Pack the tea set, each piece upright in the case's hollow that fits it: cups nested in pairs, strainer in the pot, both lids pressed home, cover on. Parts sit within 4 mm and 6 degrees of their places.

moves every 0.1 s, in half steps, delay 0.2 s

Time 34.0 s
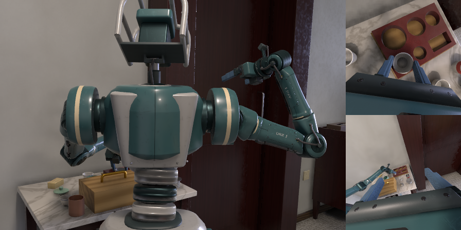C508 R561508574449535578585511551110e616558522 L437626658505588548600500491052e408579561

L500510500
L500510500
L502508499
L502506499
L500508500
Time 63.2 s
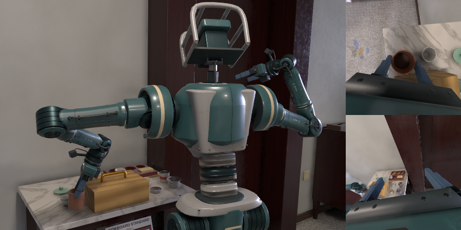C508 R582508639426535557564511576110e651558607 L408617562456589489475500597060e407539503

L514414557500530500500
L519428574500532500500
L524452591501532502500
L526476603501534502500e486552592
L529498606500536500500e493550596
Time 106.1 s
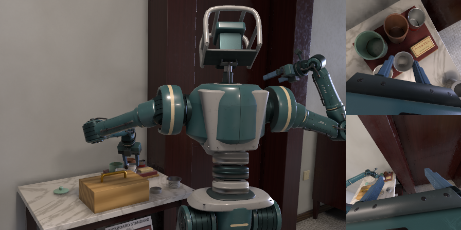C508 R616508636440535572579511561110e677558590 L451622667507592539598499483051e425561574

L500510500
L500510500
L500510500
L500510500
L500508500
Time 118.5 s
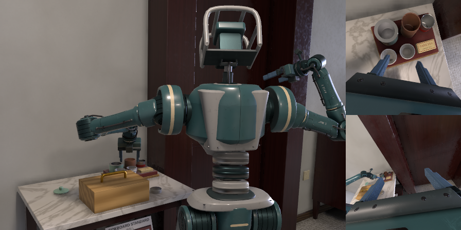C508 R616508636440535572579511561110e677558590 L451613655494590542599500514071e421556566

L574506427499474498500
L574510427500476500500
L575520429500476500500
L570530433500476500500e524546521
L559548443500480500500e527548518
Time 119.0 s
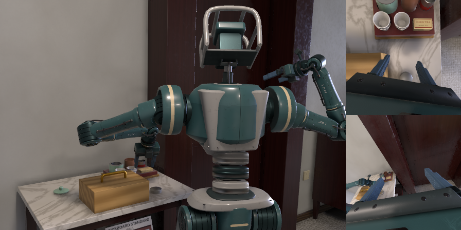C508 R616508636440535572579511561110e677558590 L468615638485590540594500535071e422561564

L546560456498484501500
L529558473
L512546487
L503526497
L500508500
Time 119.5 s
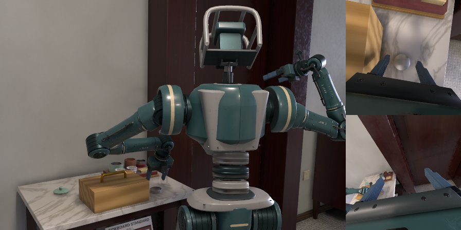C508 R616508636440535572579511561110e677558590 L483628624478590537587501549071e429573568

hold
L498500501500498500500
hold
L500500500
L500502500
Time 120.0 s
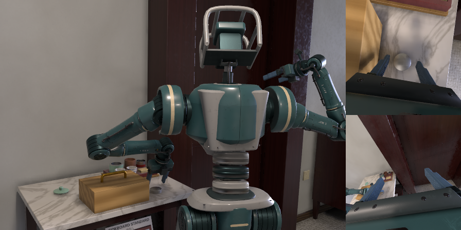C508 R616508636440535572579511561110e677558590 L483631624478591537587501550071e430575567

L501518497501502497500
L503532497
L501534497
L502528499
L501516497
hold
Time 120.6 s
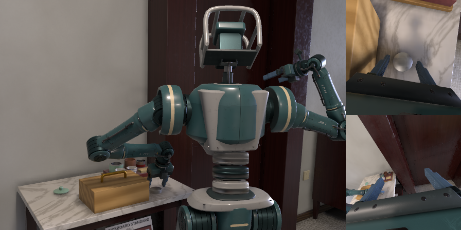C508 R616508636440535572579511561110e677558590 L483636624479591537587499549071e430576566

L500500500
L501500502500500500472
hold
L500500500
hold
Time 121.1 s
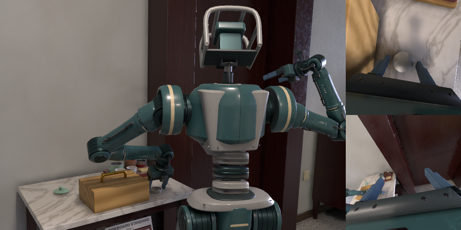C508 R616508636440535572579511561110e677558590 L483638623479591537587500549066e431577566

hold
hold
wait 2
L495486517500504500500
L489472536500510500500
L479466560500518500500
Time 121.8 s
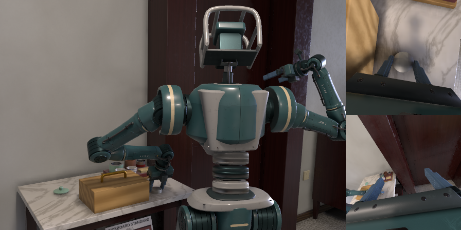C508 R616508636440535572579511561110e677558590 L483638624480591537587500549053e431577566

L473464581500528500500
L471464593500534500500
L470464595500536500500e491464529
L471466593500536500500e493466530
L472466590500536500500e498472530
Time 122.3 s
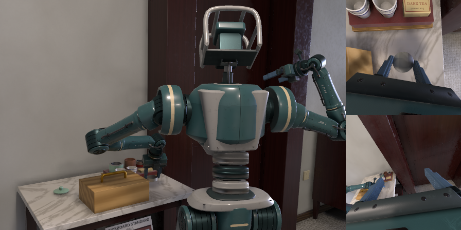C508 R616508636440535572579511561110e677558590 L477628643488591540596500528053e428570571

L472468590502538499500e503476533
L472468588502538499500
L472468588500538500500
L472470590500538500500
L469474593500536500500
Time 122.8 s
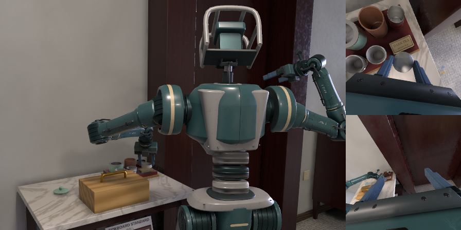C508 R616508636440535572579511561110e677558590 L469620668503591542600499494053e428563580

L468480596500536500500
L469494593502534499500
L472510584503528501500
L481528553501516502500
L491536522501506502500
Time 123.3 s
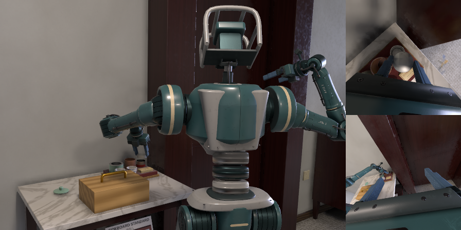C508 R616508636440535572579511561110e677558590 L461615693518591539592498462053e437560596

L498528505
hold
hold
L499500498
hold
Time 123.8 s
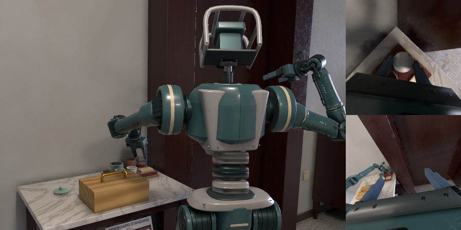C508 R616508636440535572579511561110e677558590 L459620698519590538591499458053e444561602

hold
L501502497
L501506497
L500510500
L500510500
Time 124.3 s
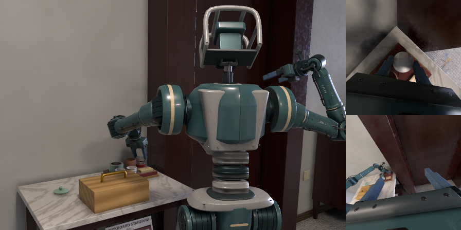C508 R616508636440535572579511561110e677558590 L459621697518591538591499458053e444561602

L500512500
L499516498
L497522499
L497524499
L497526497
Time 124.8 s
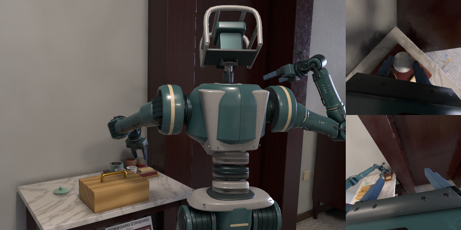C508 R616508636440535572579511561110e677558590 L460621698519590539591499458053e445562602

L500498500498500501500
hold
hold
hold
hold
